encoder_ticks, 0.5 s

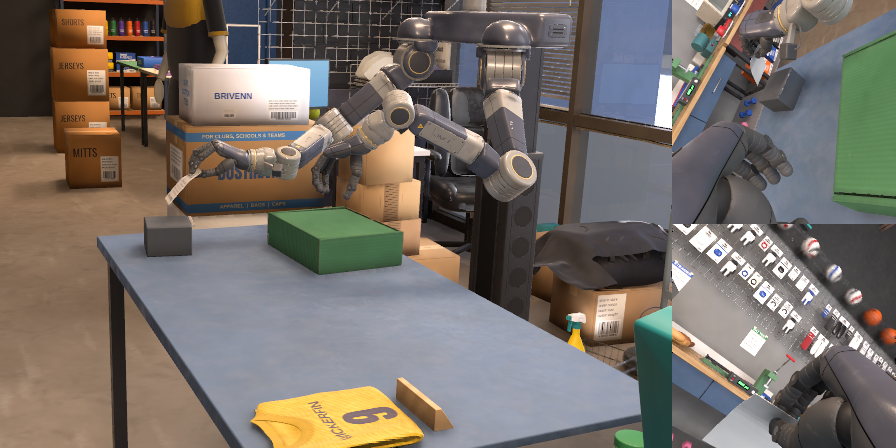R joints 13 50 -75 53 -58 -50 110, 754 -101 998, 83 -13 -54, 53 -5 84, 0, tips 15 41 123, 21 52 124, 4 53 123, -12 51 120, -28 53 109. L joints 59 46 -59 96 65 -77 -41, 522 226 1003, 18 -1 -98, -59 80 -12, 40, tips 15 -19 125, 21 -74 126, 4 -75 125, -13 -75 122, -28 -77 109. Torso joints 648. Base. Camera 1347 1957 1385, -42 -88 -23, -91 42 3
2199,2621,1189,2648,1386,1479,3304,0,15,41,123,21,52,124,4,53,123,-12,51,120,-28,53,109,2719,2566,1381,3139,2790,1167,1586,40,15,-19,125,21,-74,126,4,-75,125,-13,-75,122,-28,-77,109,648,0,0,2048

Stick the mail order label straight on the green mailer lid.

2224,2598,1167,2686,1334,1453,3328,0,14,49,120,20,45,121,4,48,120,-12,51,120,-28,53,109,2719,2567,1381,3139,2790,1167,1585,40,15,-19,125,21,-73,125,4,-75,125,-13,-75,122,-28,-77,109,648,0,0,2048
